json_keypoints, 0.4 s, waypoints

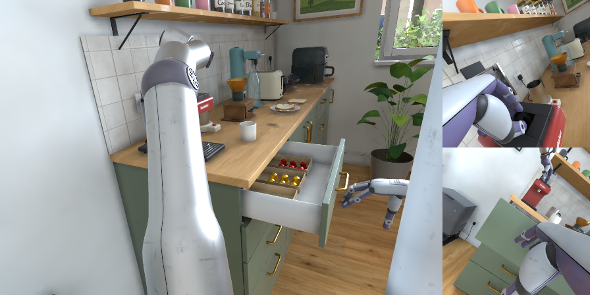R 412 -316 39, 23 34 -91, 56 72 41, 106, tips 16 -12 136, 28 115 137, 5 116 138, -18 116 134. L 774 161 405, 40 -13 -91, -91 -15 -38, 16, tips 17 -35 137, 24 -68 138, 5 -68 138, -11 -28 71. Camera -178 201 550, 92 -14 -37, -17 -98 -7
{"right": {"points": [384.3, -356.3, 148.4, 376.5, -360.8, 13.2, 447.3, -270.6, 64.5], "thumb": [16.5, -12.2, 135.7], "index": [28.4, 114.7, 137.3], "middle": [5.5, 115.8, 137.8], "ring": [-17.6, 115.8, 133.9]}, "left": {"points": [725.4, 176.4, 513.7, 757.2, 157.7, 398.0, 790.2, 163.3, 411.8], "thumb": [16.8, -35.2, 136.5], "index": [23.9, -67.7, 137.5], "middle": [5.5, -68.2, 137.5], "ring": [-11.0, -28.1, 70.8]}}

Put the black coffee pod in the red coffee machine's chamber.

{"right": {"points": [383.9, -356.4, 148.5, 376.2, -361.0, 13.4, 446.9, -270.7, 64.7], "thumb": [16.4, -12.1, 135.7]}, "left": {"points": [725.5, 175.4, 513.8, 757.3, 157.6, 398.2, 789.7, 163.0, 411.7], "thumb": [16.8, -34.0, 136.6], "index": [23.9, -68.7, 137.6], "middle": [5.5, -69.2, 137.5], "ring": [-10.9, -27.9, 71.4]}}
